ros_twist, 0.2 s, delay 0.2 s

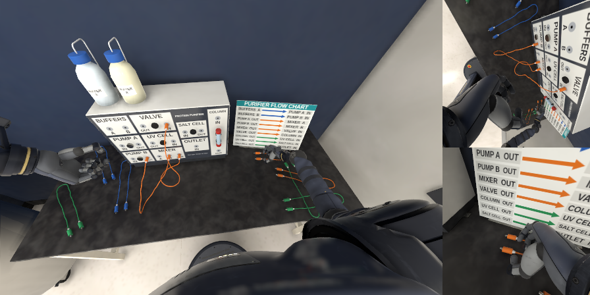R 536 -402 36, 19 49 -85, 93 -36 0, 20, tips 17 22 107, 17 71 108, 6 43 74, -10 40 66, -21 39 60. L 459 230 405, 27 -93 -26, -2 -28 96, 21, tips 17 -22 107, 17 -72 108, 7 -43 74, -10 -41 66, -21 -40 59. Base. Head -16 52. Camera 122 -21 763, 60 -17 -78, -28 -96 0

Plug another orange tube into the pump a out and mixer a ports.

right_twist: {linear: {x: 0.015, y: -0.001, z: -0.077}, angular: {x: 0.00, y: 0.00, z: 0.00}}
right_gripper: {position: 0.011}
right_thumb: {thumb_x: 0.000, thumb_y: 0.000, thumb_z: 0.000}
right_index: {index_x: 0.006, index_y: -0.022, index_z: 0.000}
right_middle: {middle_x: 0.000, middle_y: 0.000, middle_z: 0.000}
right_ring: {ring_x: 0.000, ring_y: 0.000, ring_z: 0.000}
right_little: {little_x: 0.000, little_y: 0.000, little_z: 0.000}
left_twist: {linear: {x: 0.000, y: 0.000, z: 0.000}, angular: {x: 0.00, y: 0.00, z: 0.00}}
left_gripper: {position: 0.021}
left_thumb: {thumb_x: 0.000, thumb_y: 0.000, thumb_z: 0.000}
left_index: {index_x: 0.000, index_y: 0.000, index_z: 0.000}
left_middle: {middle_x: 0.000, middle_y: 0.000, middle_z: 0.000}
left_ring: {ring_x: 0.000, ring_y: 0.000, ring_z: 0.000}
left_little: {little_x: 0.000, little_y: 0.000, little_z: 0.000}
cmd_vel: {linear: {x: 0.000, y: 0.000}, angular: {z: 0.00}}
head: {pan: 0.00, tilt: 0.00}
